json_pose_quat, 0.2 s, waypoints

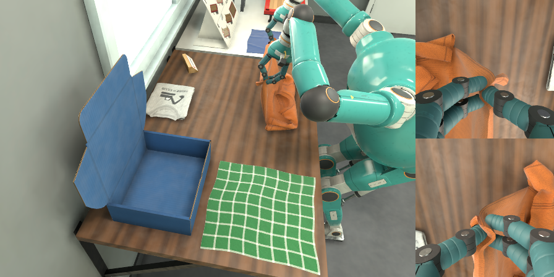R 472 -143 200, 26 0 -97, -97 2 -26, 0, tips 0 -5 142, 12 8 144, -12 7 144. L 479 127 201, 27 0 -96, 96 -4 27, 0, tips 0 5 142, 12 -6 144, -12 -7 144. Base. Camera 514 1051 825, 13 -68 -72, -98 -20 1
{"right": {"position": [0.472, -0.143, 0.200], "rotation": [0.093, -0.694, 0.708, -0.092], "gripper": 0.000, "thumb": [0.000, -0.005, 0.142], "index": [0.012, 0.008, 0.144], "middle": [-0.012, 0.007, 0.144]}, "left": {"position": [0.479, 0.127, 0.201], "rotation": [0.095, 0.714, 0.687, 0.098], "gripper": 0.000, "thumb": [0.000, 0.005, 0.142], "index": [0.012, -0.006, 0.144], "middle": [-0.012, -0.007, 0.144]}, "base": [0.000, 0.000, 0.000]}

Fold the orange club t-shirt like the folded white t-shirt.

{"right": {"position": [0.446, -0.142, 0.233], "rotation": [0.093, -0.694, 0.707, -0.093], "thumb": [0.000, 0.018, 0.127], "index": [0.012, -0.012, 0.134], "middle": [-0.012, -0.012, 0.134]}, "left": {"position": [0.451, 0.130, 0.233], "rotation": [0.097, 0.714, 0.686, 0.098], "thumb": [0.000, -0.020, 0.125], "index": [0.012, 0.014, 0.134], "middle": [-0.012, 0.014, 0.133]}}
